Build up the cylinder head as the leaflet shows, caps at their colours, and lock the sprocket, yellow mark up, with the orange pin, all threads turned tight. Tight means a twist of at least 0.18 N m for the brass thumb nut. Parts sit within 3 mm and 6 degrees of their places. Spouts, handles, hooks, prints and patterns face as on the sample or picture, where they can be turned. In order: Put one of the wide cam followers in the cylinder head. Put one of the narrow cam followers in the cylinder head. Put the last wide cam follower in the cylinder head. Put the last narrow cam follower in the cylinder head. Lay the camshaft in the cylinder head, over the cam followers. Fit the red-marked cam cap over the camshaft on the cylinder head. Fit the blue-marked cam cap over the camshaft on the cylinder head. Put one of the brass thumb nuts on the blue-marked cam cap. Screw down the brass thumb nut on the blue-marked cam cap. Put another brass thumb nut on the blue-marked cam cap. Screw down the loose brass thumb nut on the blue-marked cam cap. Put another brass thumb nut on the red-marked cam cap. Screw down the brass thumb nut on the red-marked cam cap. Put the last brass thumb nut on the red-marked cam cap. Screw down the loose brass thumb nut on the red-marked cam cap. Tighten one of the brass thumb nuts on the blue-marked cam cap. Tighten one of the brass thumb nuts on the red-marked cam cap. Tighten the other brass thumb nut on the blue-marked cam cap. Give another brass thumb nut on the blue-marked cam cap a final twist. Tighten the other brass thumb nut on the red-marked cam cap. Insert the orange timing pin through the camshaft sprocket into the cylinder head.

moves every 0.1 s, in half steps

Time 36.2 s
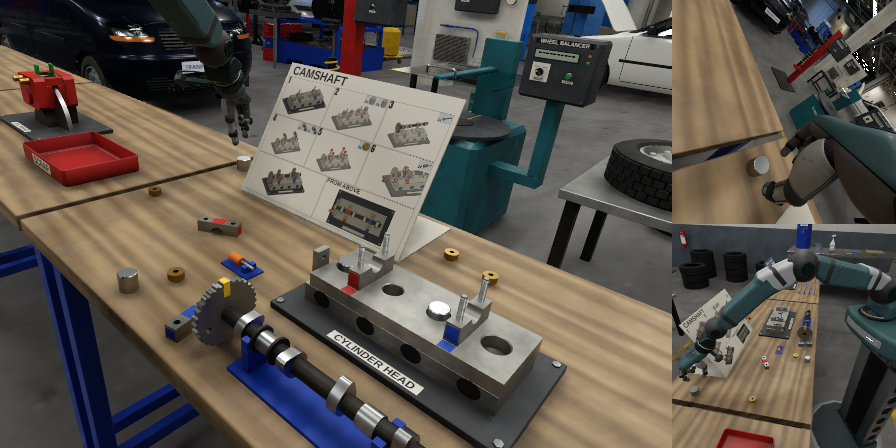C527 R444586529510599497519501598027t515517624i515576625m506543574e413485431

R505526518
hold
hold
hold
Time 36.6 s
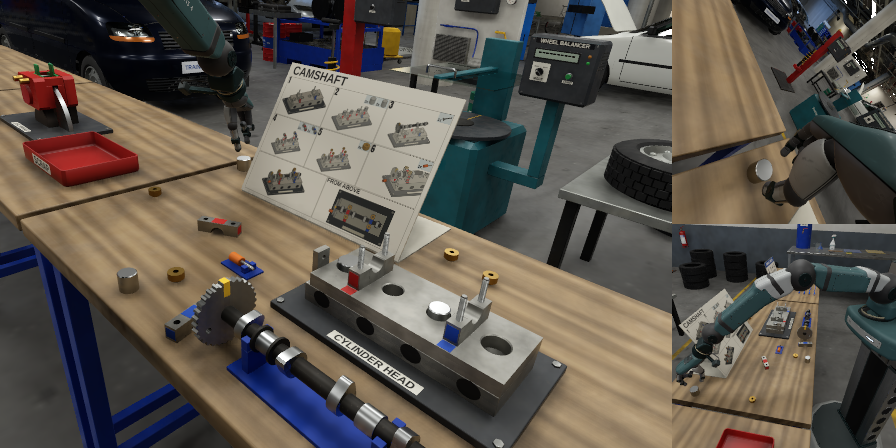C527 R445590531510599498519500598027t515517624i515576625m506543574e413490432

R500500500
R500502500500500500500
R499514504
R500528507
R500536507
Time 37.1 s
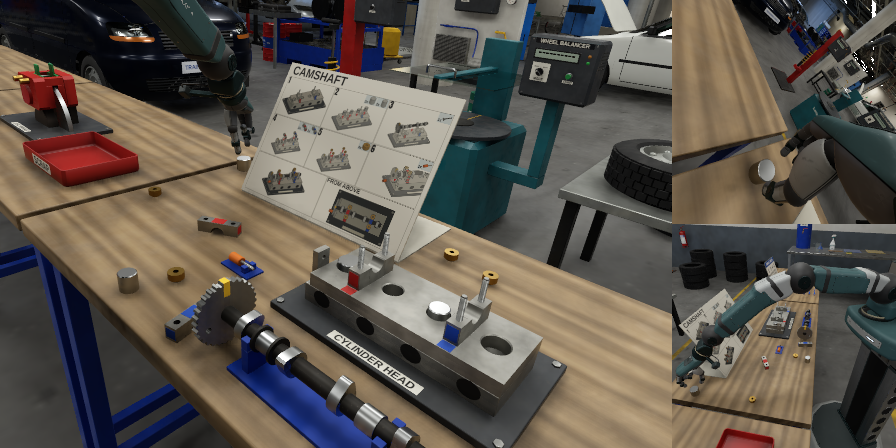C527 R445592532510599498519500598027t515517624i515576625m506543574e413494433

R501534506
R502528501
R503524499
R502514501
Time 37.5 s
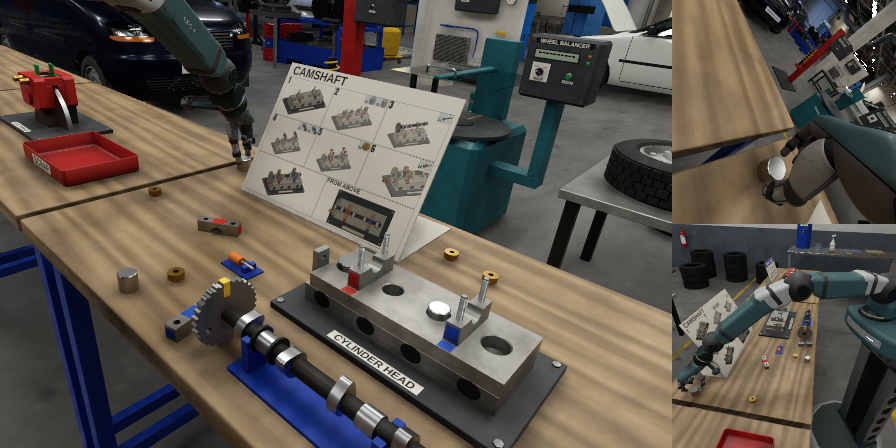C527 R445598532510599498519500598027t515517624i515576625m506543574e413500433

R500506500
hold
Rt500505500i500495500
hold
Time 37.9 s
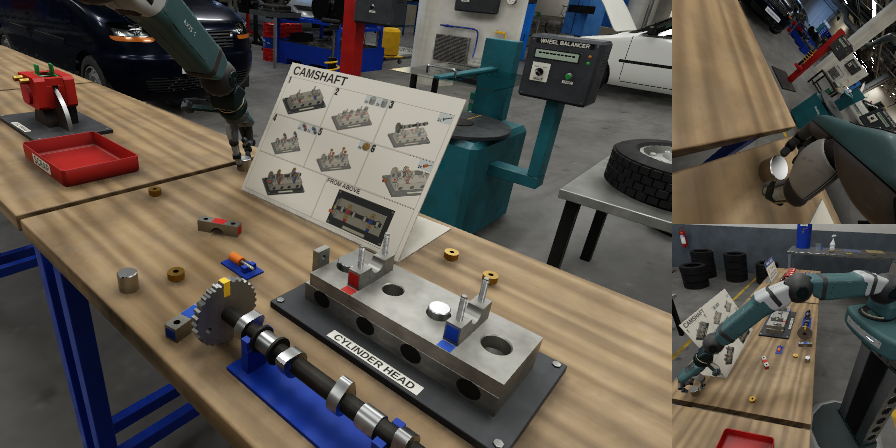C527 R445600532510599498519500598026t515518624i515576625m506543574e413501433

hold
Rt500504500i500496500
Rt500503500i500496500
Rt500503500i500496500
Rt500504500i500498500
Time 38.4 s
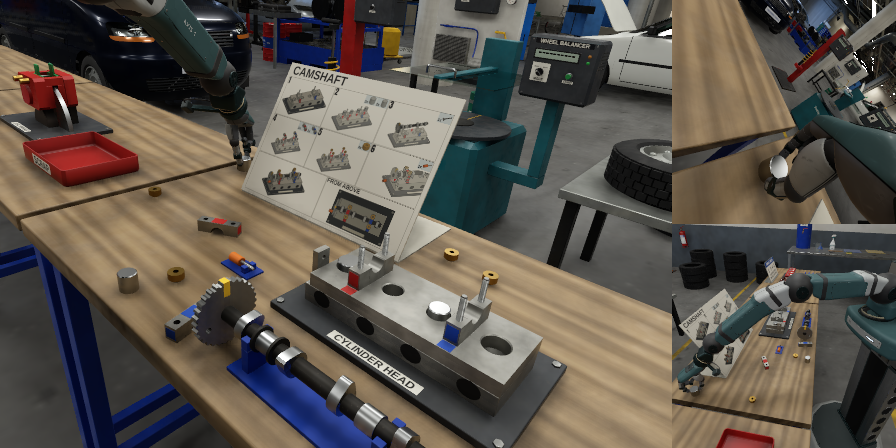C527 R445600532510599498519500598019t515523624i515570625m506543574e413501433

Rt500506499i500494499m500500499
Rt501514497i502486497m500500497
Rt502519495i503479494
R500496500m500500497
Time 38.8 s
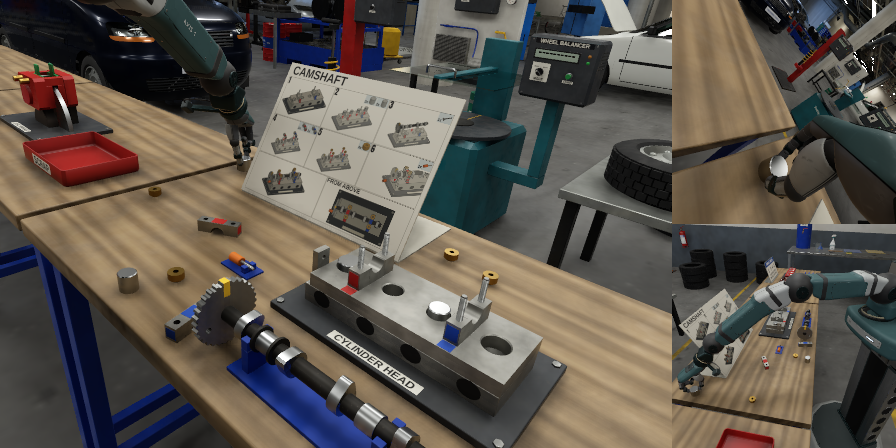C527 R445600532510599498519500598016t515525624i516568625m506543572e413501433

R500472500t501521494i502479493m500500497
R500444500m500500497
R500424500m500500497
R500422500t502521494m500500497
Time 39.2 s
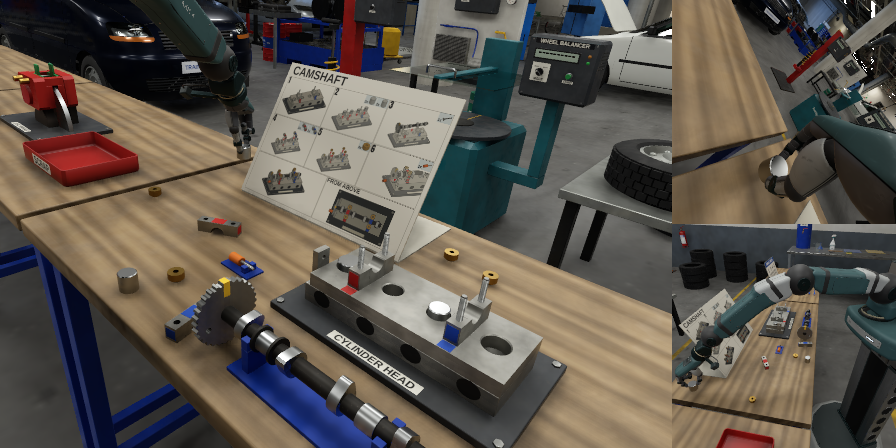C527 R445592532510599498519500598015t515525624i515568625m506543569e413492432

R500430500
R500446500m500500497
R500470500
hold
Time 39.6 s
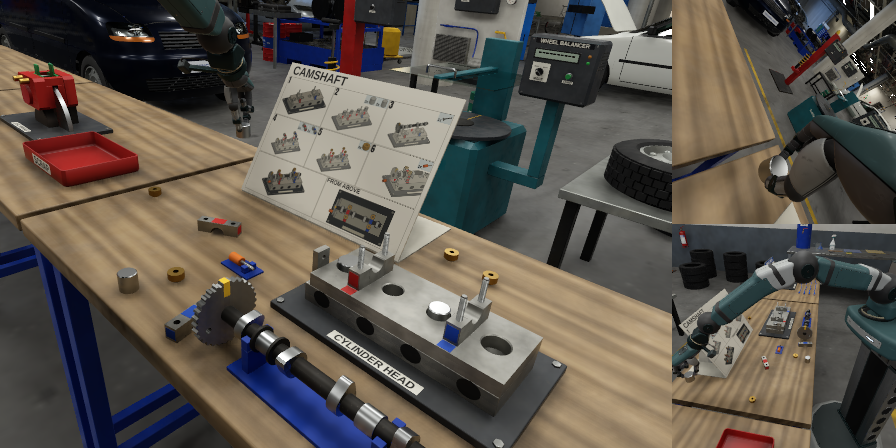C527 R445578532510599498519500598015t516525624i515568625m506543565e413484431

Rt501521494m500501498
hold
hold
B495500504
B487500512
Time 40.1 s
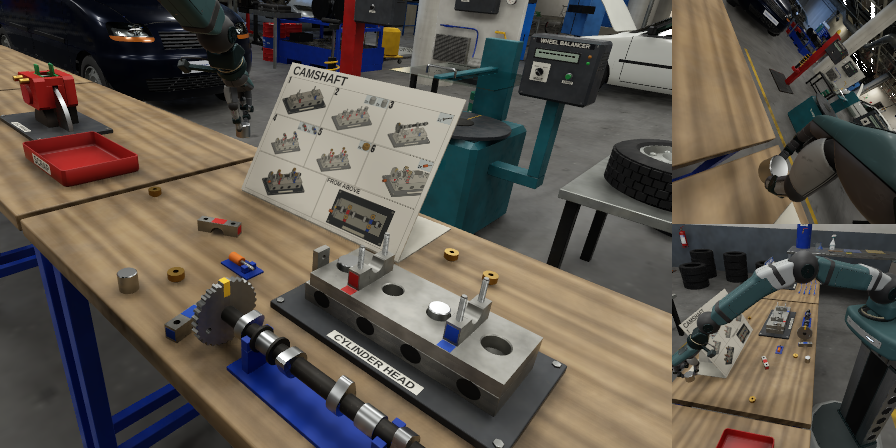C527 R445578532510599498519500598016t515525624i515568625m506544563e412484430

B477500522
R496494495 B467499531
B458499539
R498496499 B451498545
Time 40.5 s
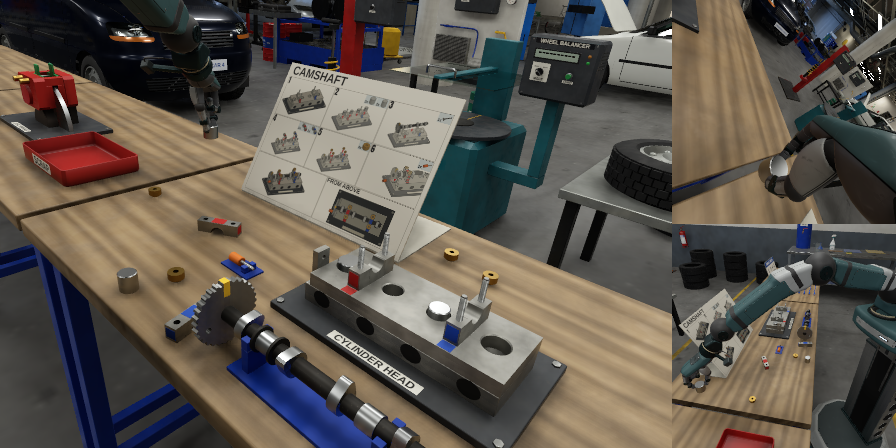C527 R424579524510599499510500600016t515525624i515568625m506544563e401484420

R500496497 B445498552
R498498499 B439497558
B435496562
R499498499 B432496565
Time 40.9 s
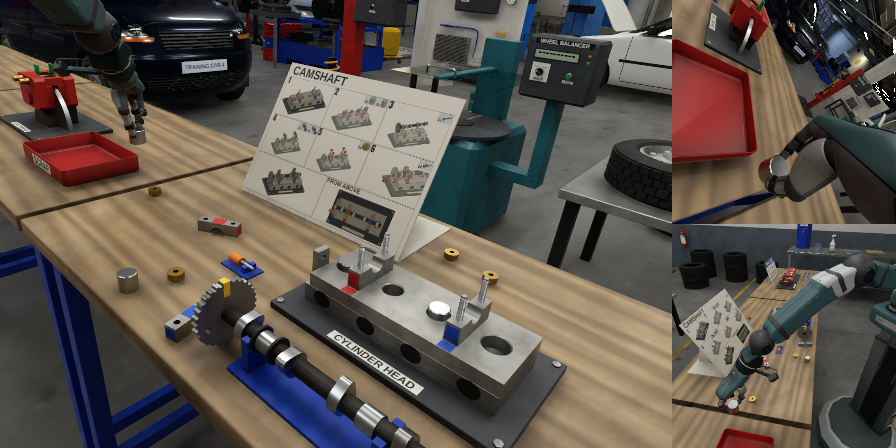C527 R386579504511599500493500600016t515525624i515568625m506544563e382484397

B430496565
B430496565
B431496565
B434496562
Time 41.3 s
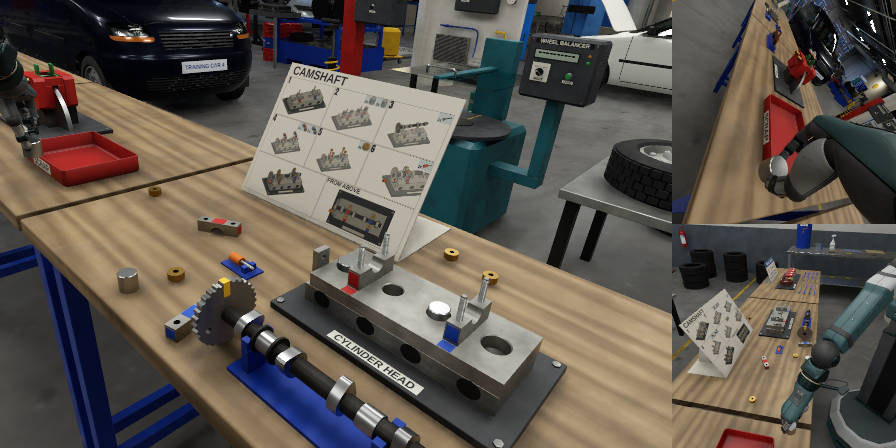C527 R349578472510599503473500596016t515525624i515568625m506544563e365484367

B438496559
B443497554
B449497547
R501502502 B456498540
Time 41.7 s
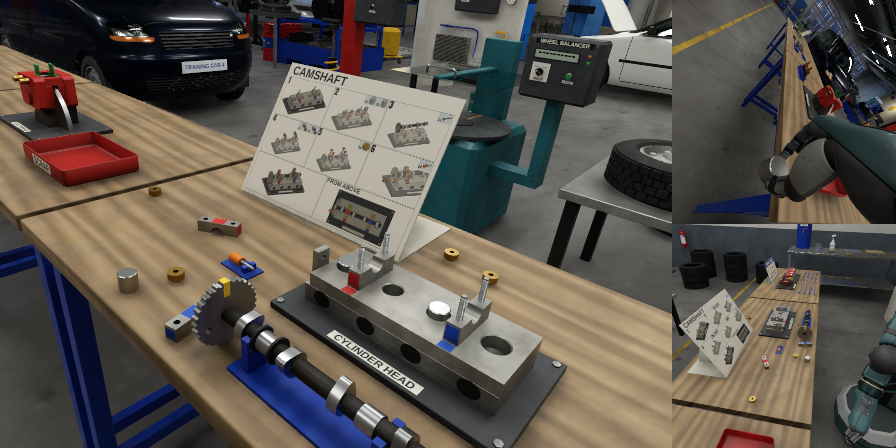C527 R322578440510599504458500591016t515525624i515568625m506544563e355484339

R501500502 B465498532
B474499523
R501502504 B483499515
R503502503t500521494m500501499 B493499507
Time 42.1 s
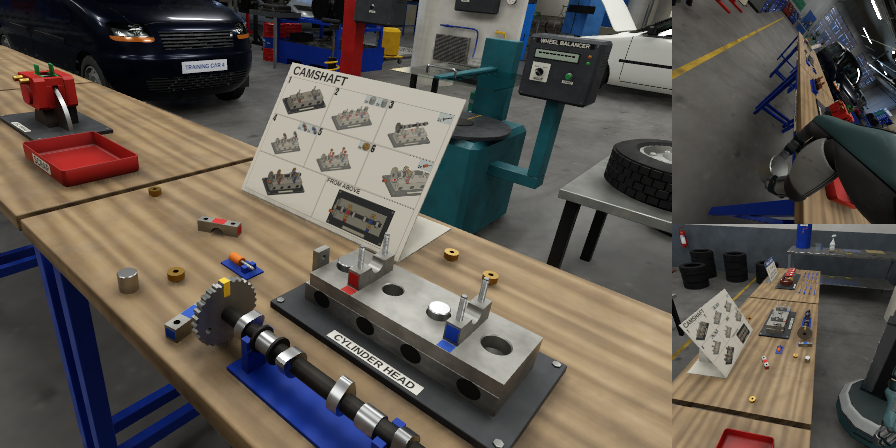C527 R313578424509599505451500587016t515525624i515568625m506544563e353484325

hold
hold
hold
hold
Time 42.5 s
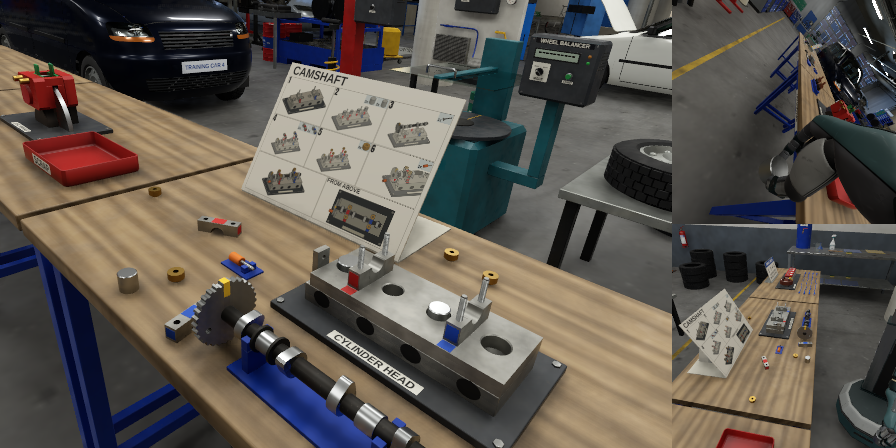C527 R312578424509599505451500587016t514525624i515568625m506545562e353484325

hold
hold
hold
hold
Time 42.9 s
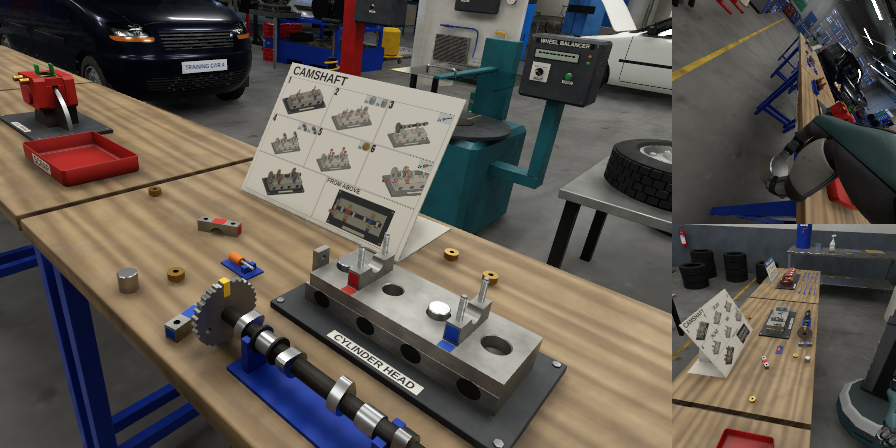C527 R312578423509599505451500587016t514525624i515568625m506545562e353484325

B500500499
B500500493
B500500480
R502500501 B500500464
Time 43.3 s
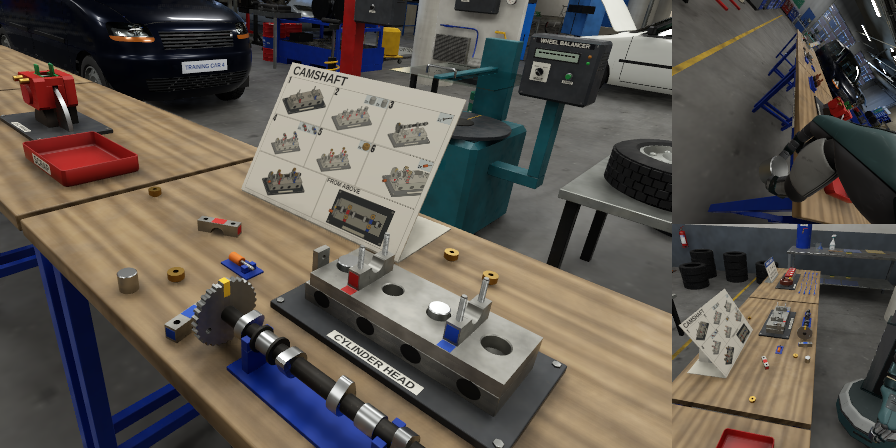C527 R316578425510599505453500588016t514525624i515568625m506545562e355484326

B500500450
R503500501 B500500440
R502498499 B500500432
R502498499 B500500428
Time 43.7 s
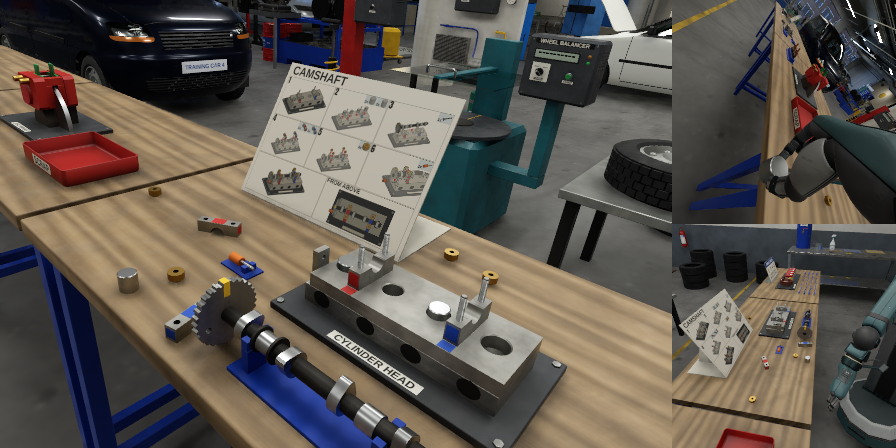C527 R356578436510599503471500596016t514525624i515568625m506545562e371484330

B499500426
B499500429
B499500436
B500500446
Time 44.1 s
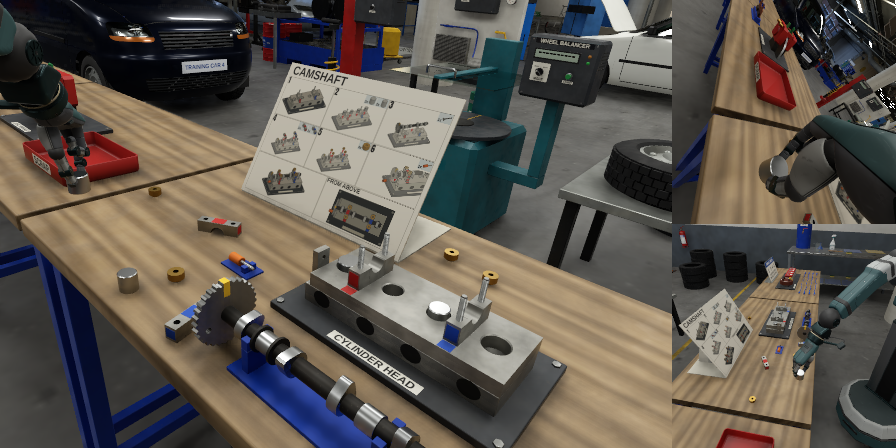C527 R393578439511599501489500599016t514525624i515568625m506545562e391484332

B500500459
B500500472
R497498500 B499500488
R496498499
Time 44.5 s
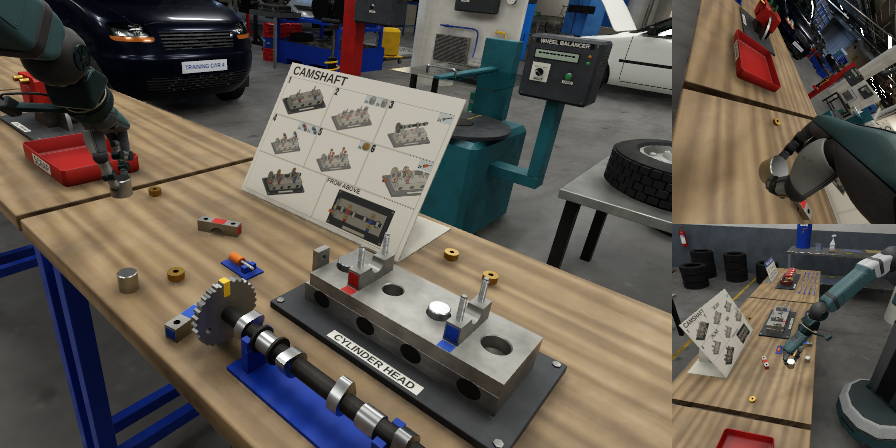C527 R410578438511599500498500600016t514525624i515568625m506545562e400484331

hold
hold
hold
hold
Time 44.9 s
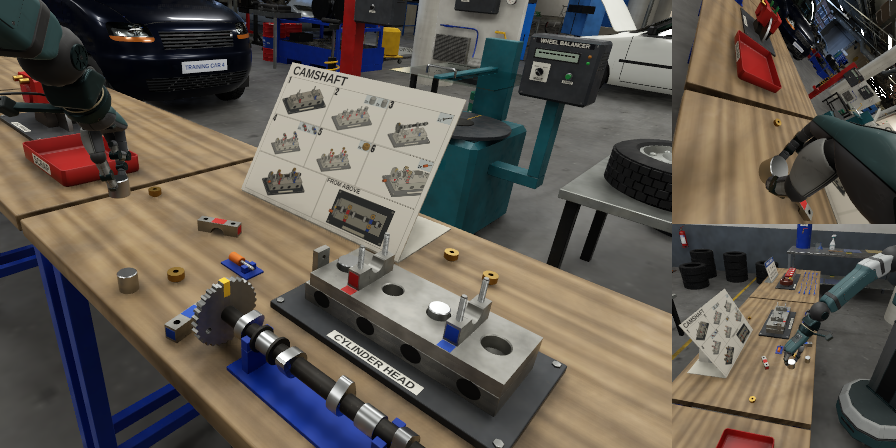C527 R410578437511599500498500600016t514525624i515568625m506545562e400484331

hold
R527490485500504500500
R558478468500510500500
R580470459500514500500
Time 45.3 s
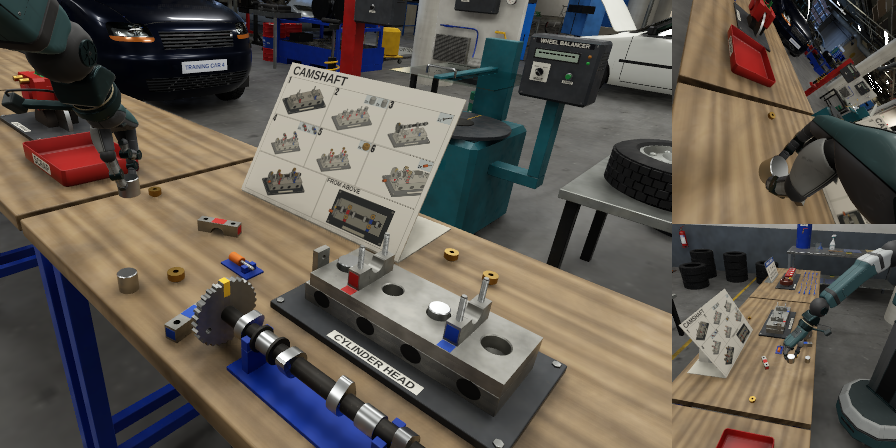C527 R418575433511599500502500600016t514525624i515568625m506545562e402479330

R588468453500514500500
R591470453500516500500
R593470452499516501500
R594472451497516500500
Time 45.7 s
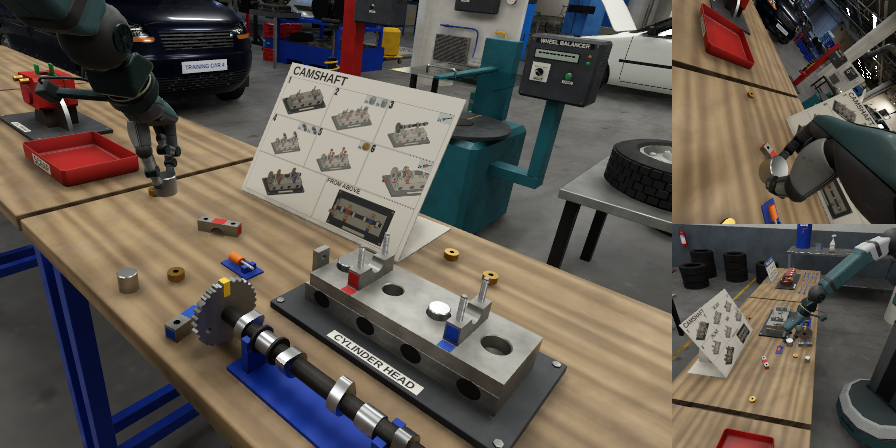C527 R437569423510599498514500599016t514525624i515568625m506545562e410470324

R594472451499516499500
R594474451500516500500
R596474449500518500500
R597476451500518500500
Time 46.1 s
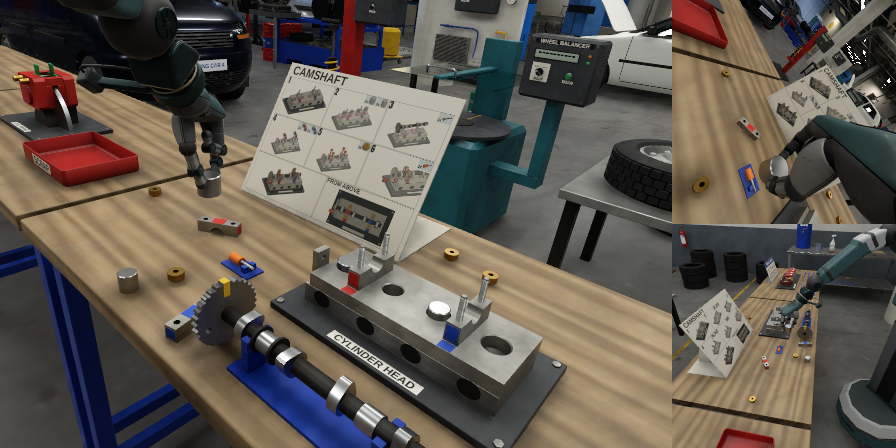C527 R454564414510599497525500597016t514525624i515568625m506545562e418463318

R597478451497516500500
R596480449497516500500
R596480449500518500500
R597480448500518500500
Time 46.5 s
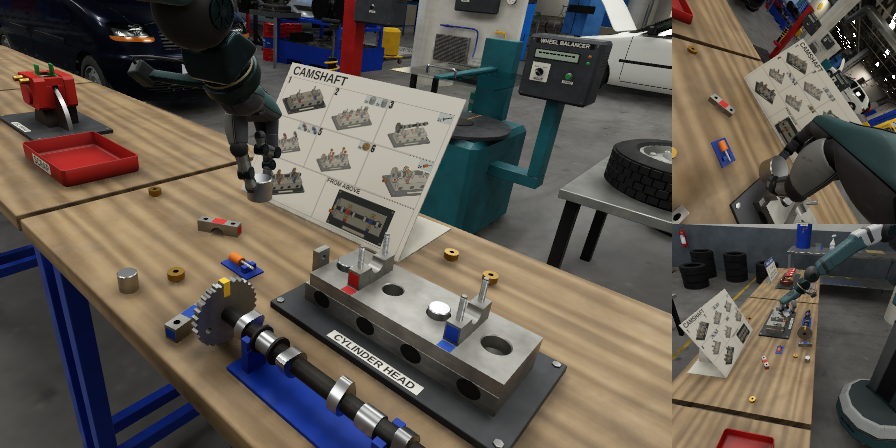C527 R476560402509599495538501592016t514525624i515568625m506545562e425460312

R598482449500518500500t502521494i503480494
R597486451500518500500
R597488448500516500500
R597490448499516499500
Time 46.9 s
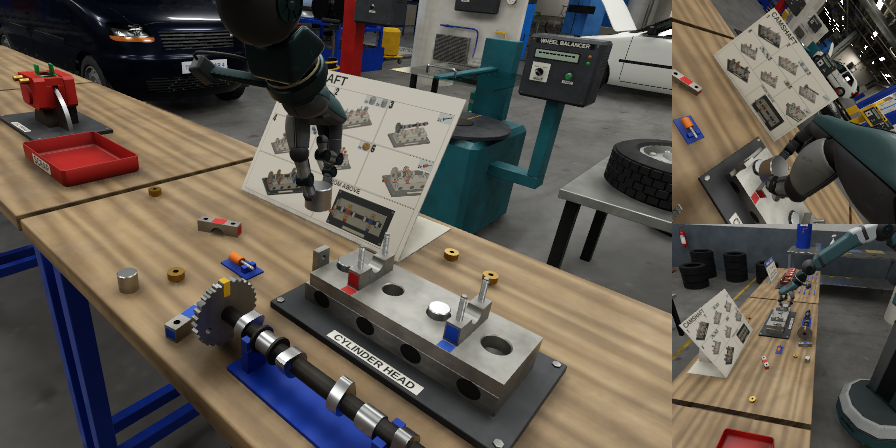C527 R497557391508599494550501587016t514525624i515568625m506545562e433460307

R597492448500516500500
R597496448500516500500
R597500448500516500500
R597506448500516500500
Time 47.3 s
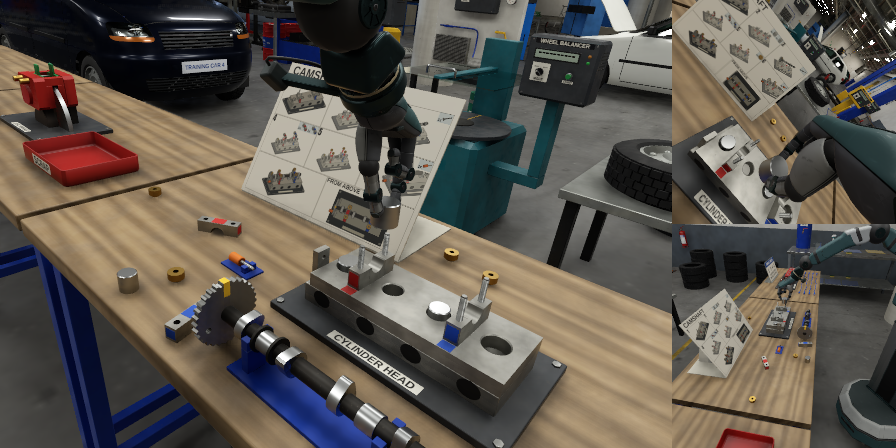C527 R517556381507599493560501580016t514525624i515568625m506545562e442464303

R596512449500516500500
R596520449500516500500
R593528449500514500500
R587542452500514500500
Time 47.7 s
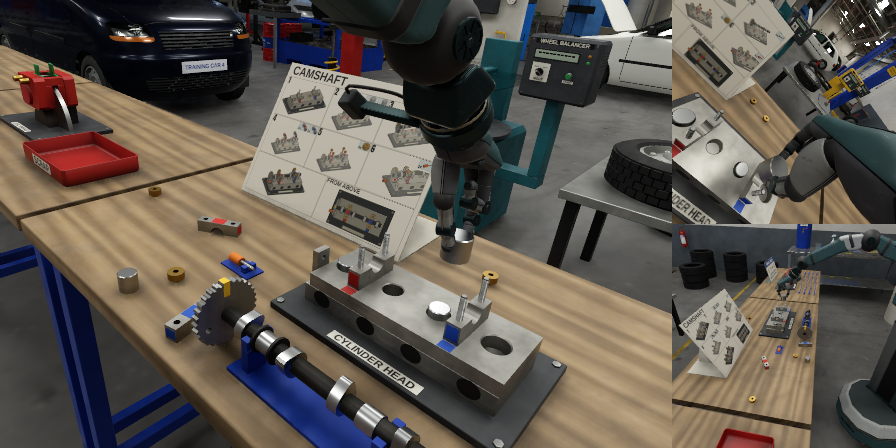C527 R534560372506599492568502573016t514525624i515568625m506545562e451474300

R578556457501512499500
R564572466501510499500
R547580474
R527572485499504499500
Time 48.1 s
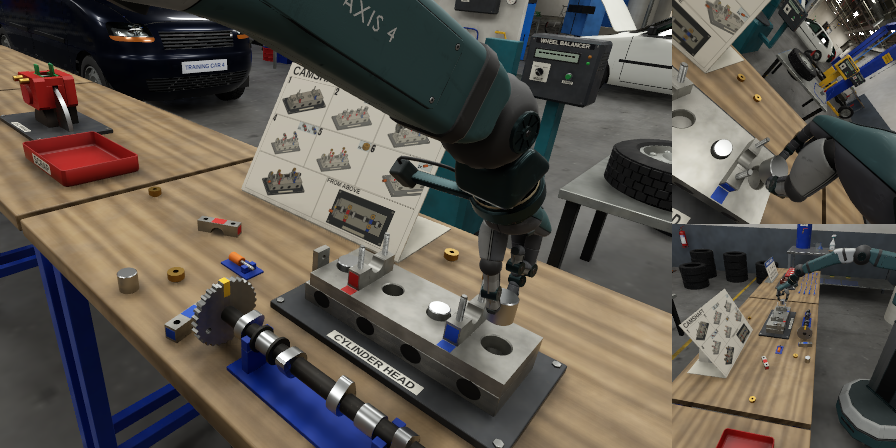C527 R549577364505599491573502568016t514525624i515568625m506545562e459492298

R511556492
R504530496
R501508499501500499500
hold
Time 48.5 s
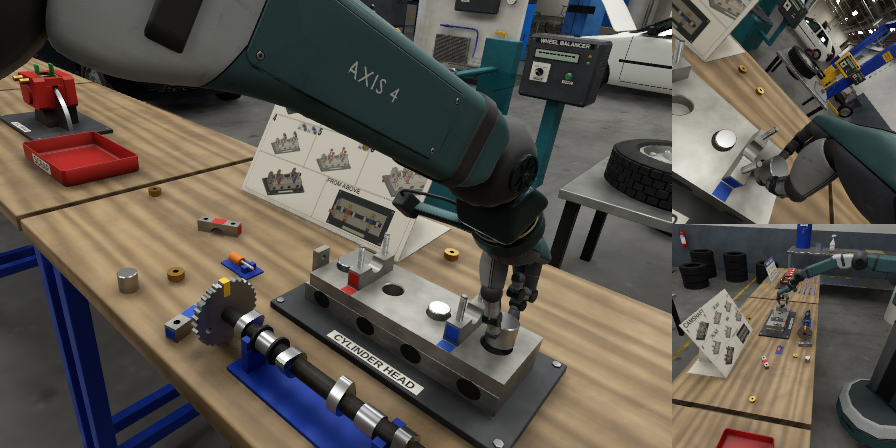C527 R550583363505599492574502567016t514525624i515568625m506545562e460499298

hold
R499500501503504500500
R497502500504508501500
R499502499504506501500
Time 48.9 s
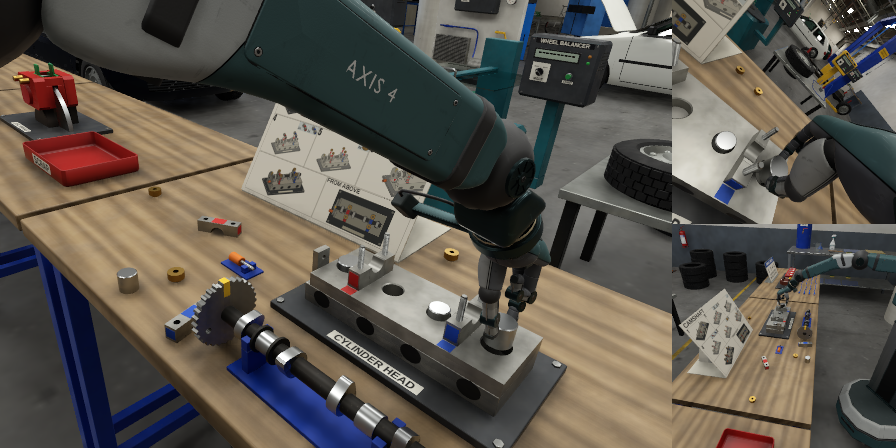C527 R549583363504600494576501565016t514525624i515568625m506545562e460499298

hold
hold
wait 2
R499502501501502501500
R499508501
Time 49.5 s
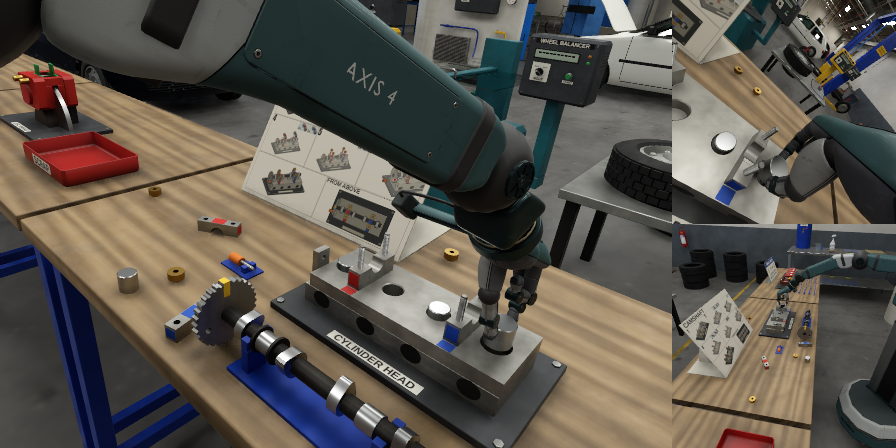C527 R549584363504600495577500564016t514525624i515568625m506545562e460499298

R499516499t503521493
R499522499
R500524500
hold
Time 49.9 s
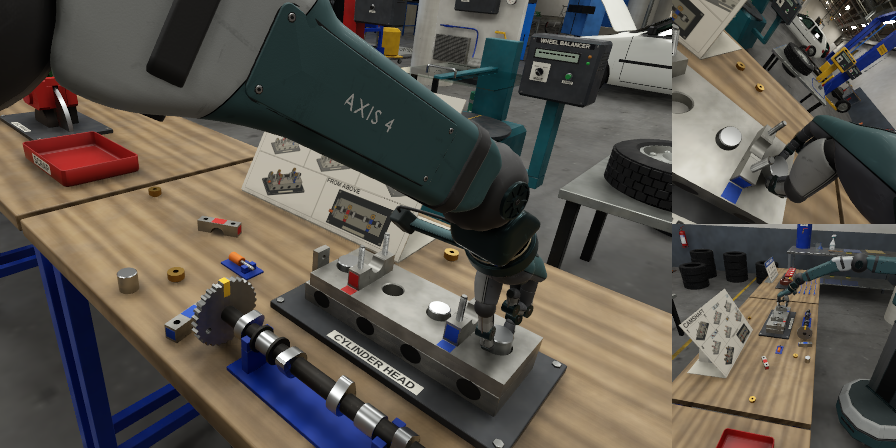C527 R550588363504600495577501564016t515526624i515568625m506545562e460502298

hold
R499498499
R500500500
hold
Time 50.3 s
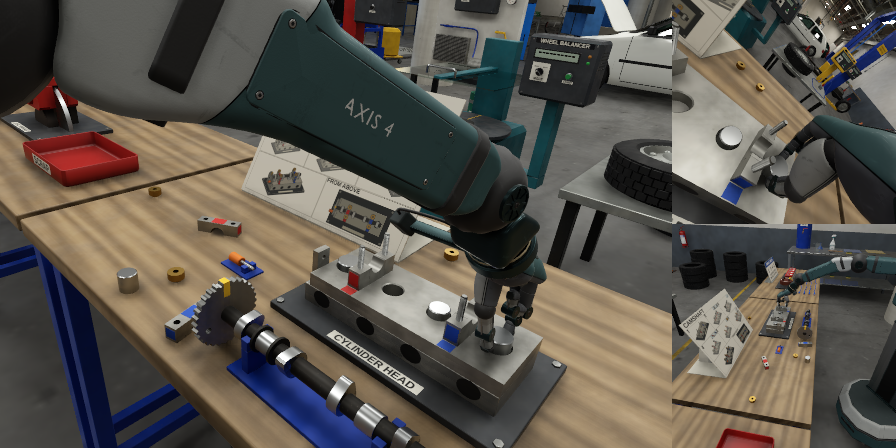C527 R550588363504600495577501564016t515526624i515568625m506545562e460503298

hold
Rt501516496i503485496
Rt500505499i501495499
Rt500499500i500501500
Rt500497500i499503500
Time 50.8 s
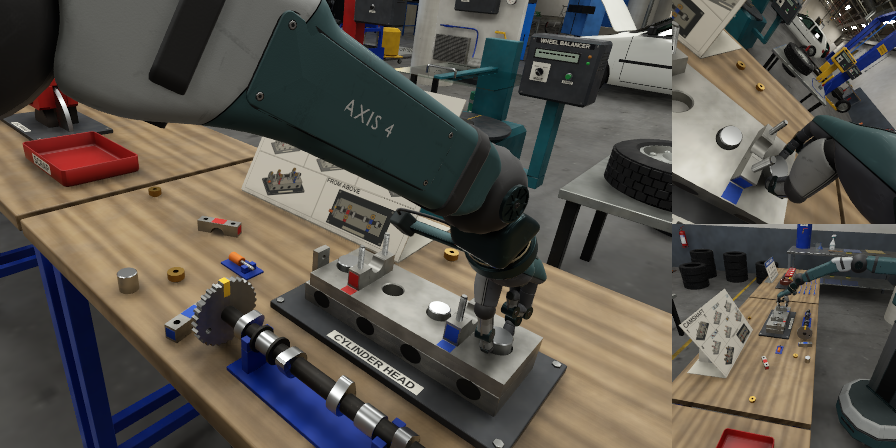C527 R550588363504600495577500564017t515525624i515569625m506545562e460503298

Rt500497500i499503500
Ri500502500
Rm500500501
Rm500499505
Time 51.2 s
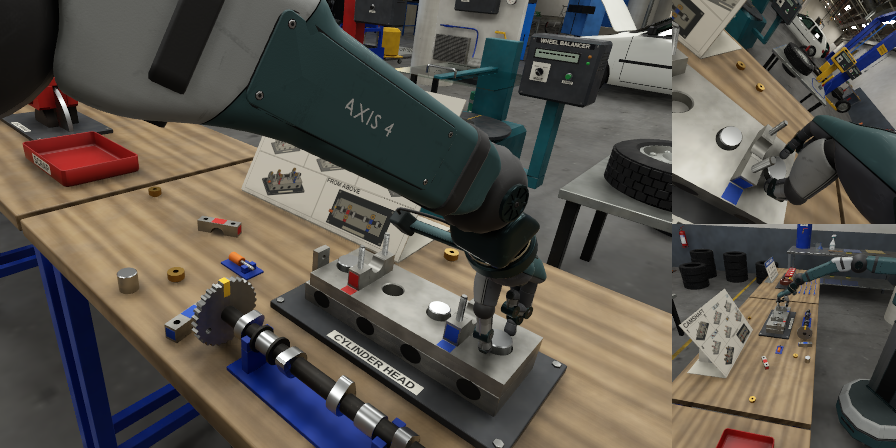C527 R550588363504600495577500564022t515522624i514572625m506545563e460503298

R499496499t500499500i500501500m500499506
R496472499m500500506
R490444496m500500506
R470422490m500500502
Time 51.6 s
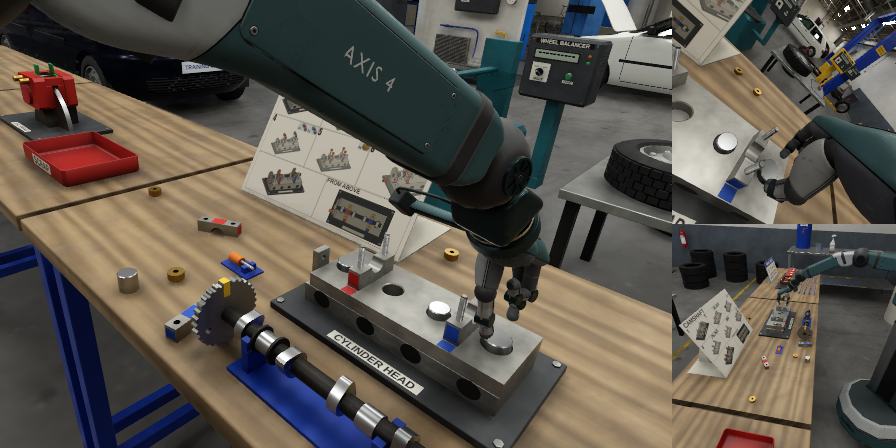C527 R548580363504600495577500564023t515521624i514573625m506544570e460496298

R448416484501500501500i501500500m500500502
R429422488503502503500m500500502
R417434494504502504500
R407448504506502506500m500500502
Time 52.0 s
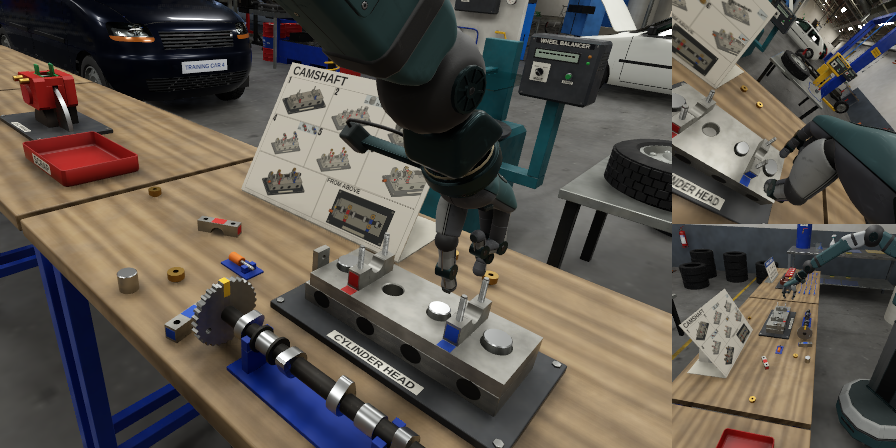C527 R533565361502600498577499563023t515521624i515573625m506544572e452469295

R402460511507502507500m500500502
R398472518507500507500
R396482522506500509500
R395492527507500510500
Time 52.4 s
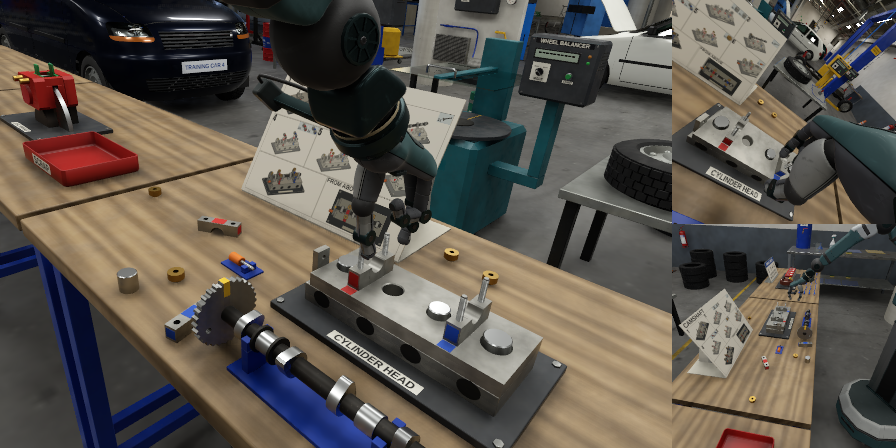C527 R511559364498600503578500563023t515521624i515573625m506544574e441454295

R395498529508500509500
R396506531508498509500
R398512532508498509500
R398516535508498509500
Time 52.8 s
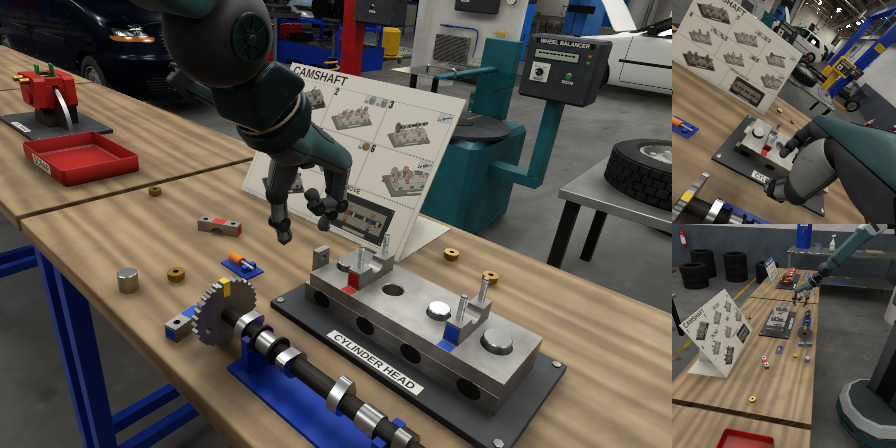C527 R489561371492599510577500563023t515521624i515573625m506544574e433448296

R399520537508498509500
R399524537510496507500
R402528537510496507500
R403532538508496509500
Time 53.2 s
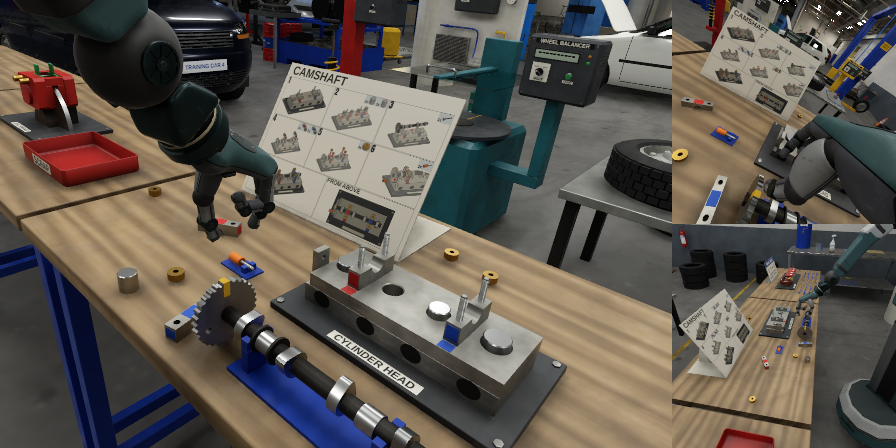C527 R468566378487598516576500565023t515521624i515573625m506544574e426447301

R403534538508496509500
R405538540510496510500
R406542538510496510500
R407546540508496509500
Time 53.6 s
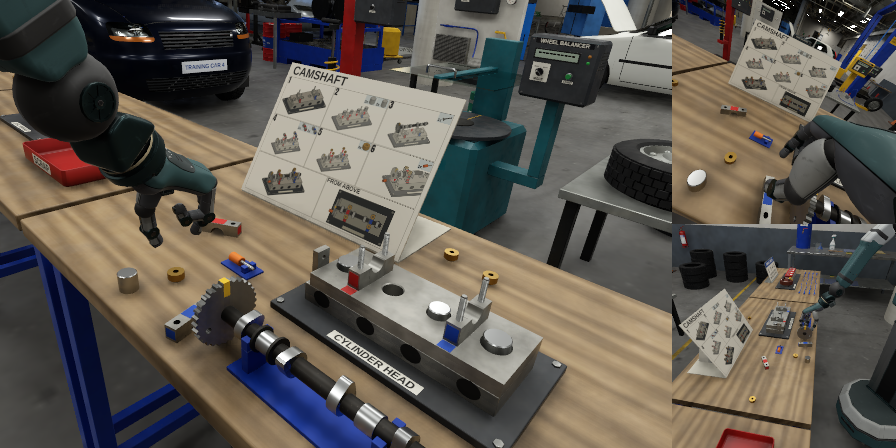C527 R451573386481596521574500567023t515521624i515573625m506544574e420451308

R410550540508496509500
R417556538510496507500
R426560536510496507500
R444554526506496506500
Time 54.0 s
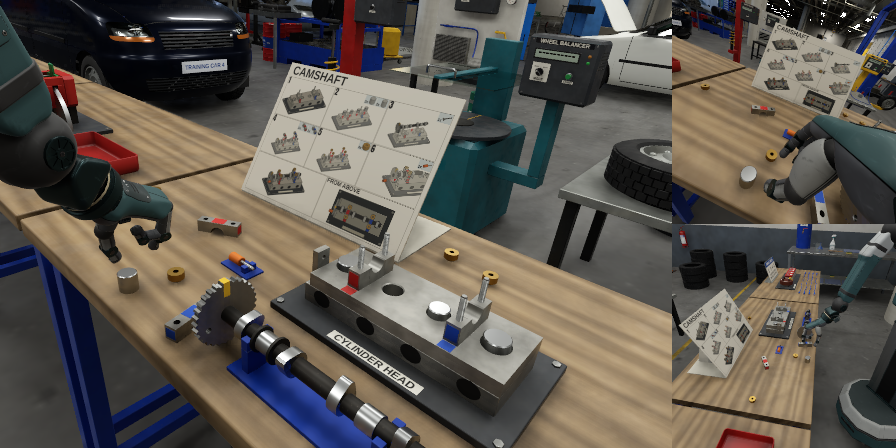C527 R432587394474593527571500570023t515521624i515573625m506544574e414460317

R466544516
R483526508501498501500
hold
hold
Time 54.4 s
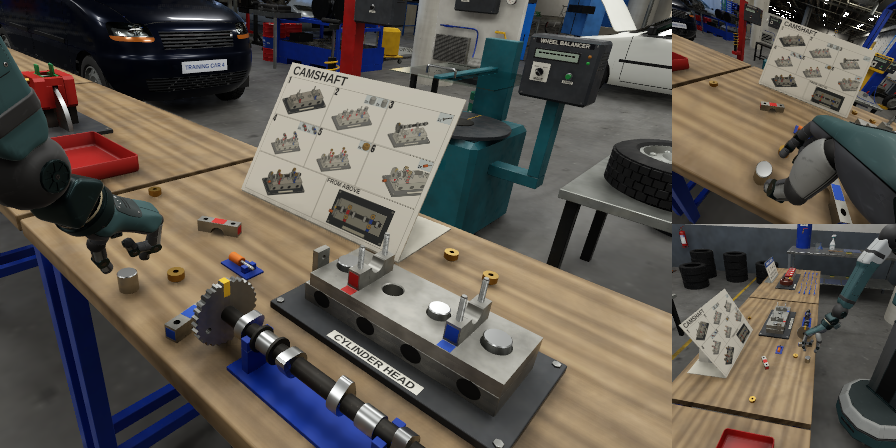C527 R429591396473592527571500571023t515521624i515573625m506544574e413465321

hold
hold
R497512508
R494524517500498500500
R494530517
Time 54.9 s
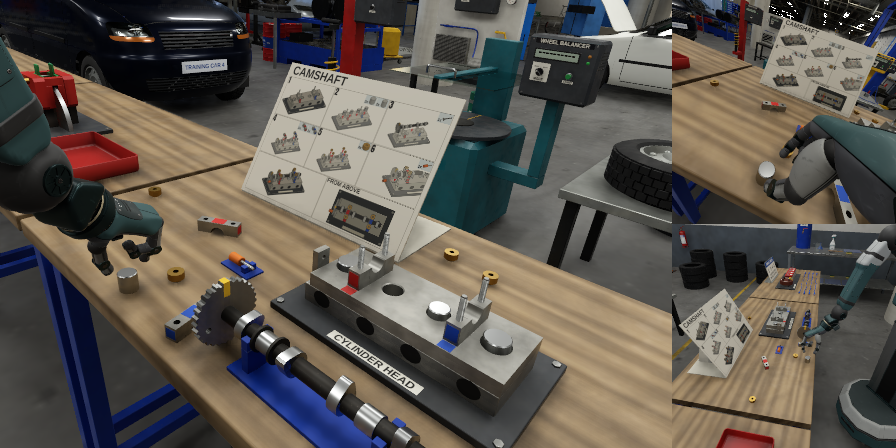C527 R428593397472592527570500571023t515521624i515573625m506544574e413468322

R494528514500498500500
R493524510
R493520507
R496514504
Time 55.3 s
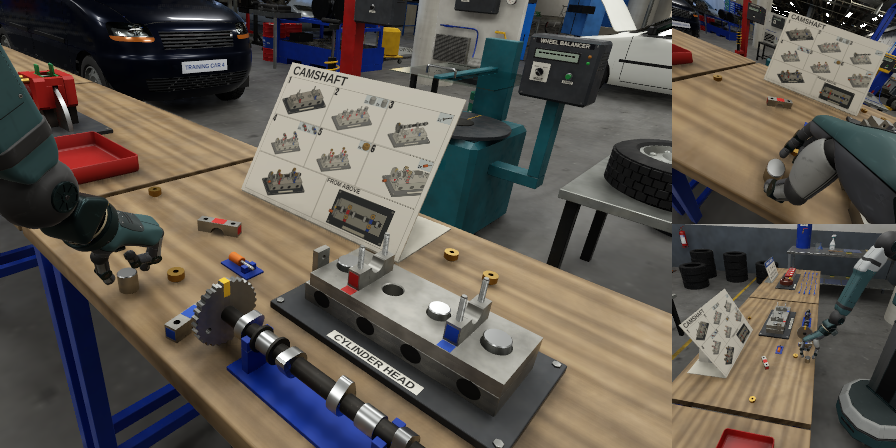C527 R427598400472592526569501572023t515521624i515573625m506544574e413473325

hold
hold
Rt500504501i499495500
hold
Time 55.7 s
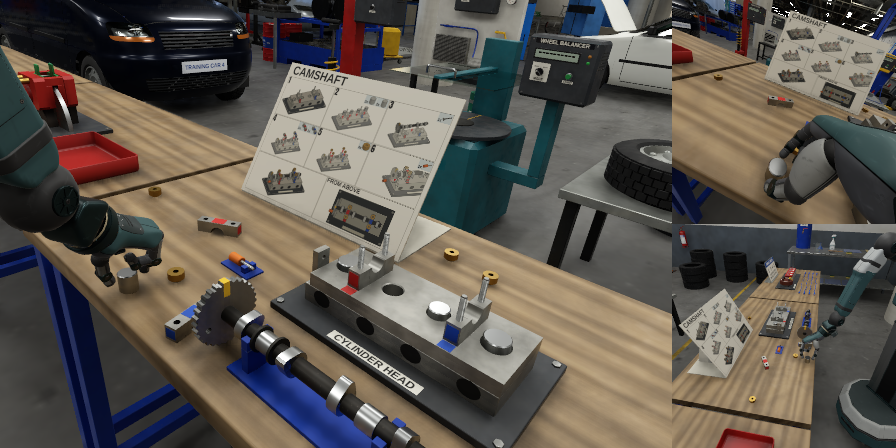C527 R426600400472592527569500572020t515522624i515572626m506544574e413474325

Ri500495500
Rt500505500i500494500
Rt500506500i500494500
Rt500506500i500494500
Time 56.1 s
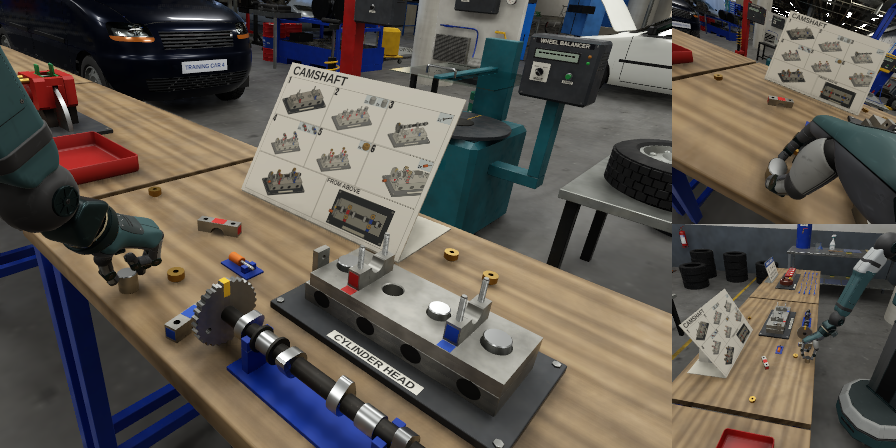C527 R426600400472592527569500572014t515527625i515566626m506544574e413474325

Rt501504499i501495499
Rt501512496i502488496m500500498
Rt502519493i503481493m500500497
Rt502522493i503479493
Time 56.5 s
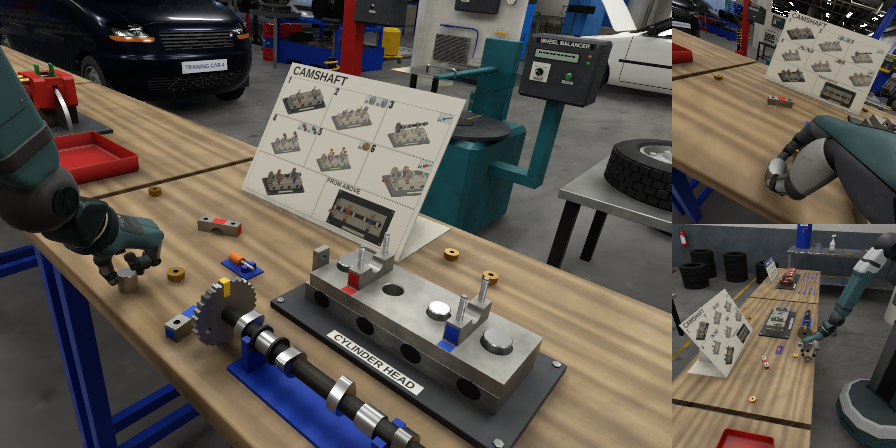C527 R426600400472592527569501572012t515527624i515565625m506544573e413474325

R499496499m500500497
R499476499m500500497
R500456500m500500497
R501450501501500499500m500500497
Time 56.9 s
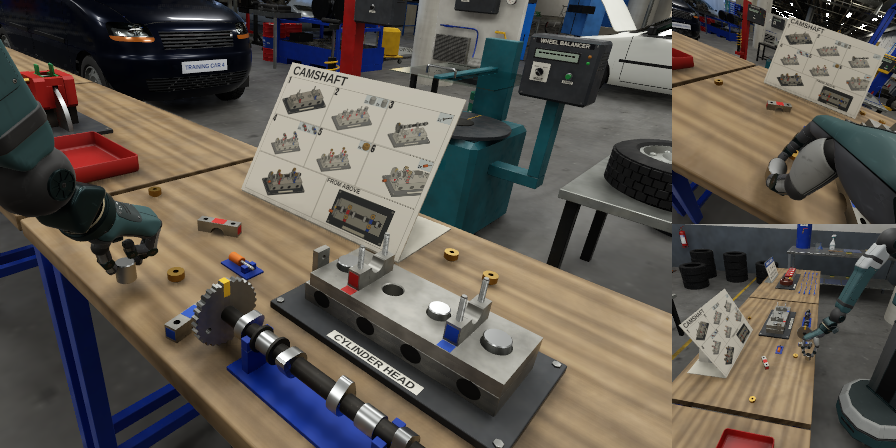C527 R426594400472592527569500572011t515528624i515565625m506544569e412470324

R500460500
R500478500m500500497
R500492500
R500498500
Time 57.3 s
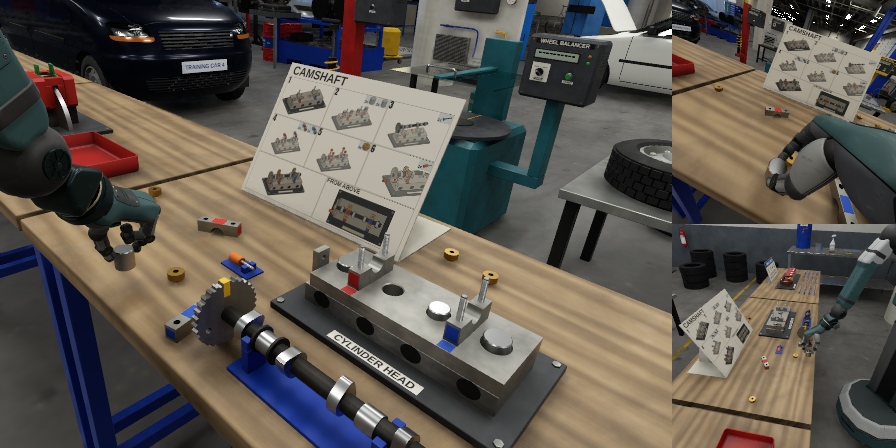C527 R427590400472592527569500572011t515528624i515565625m507544566e412466322

Rm500500497
R503494500
R518472499500504500500
R540448495500508500500
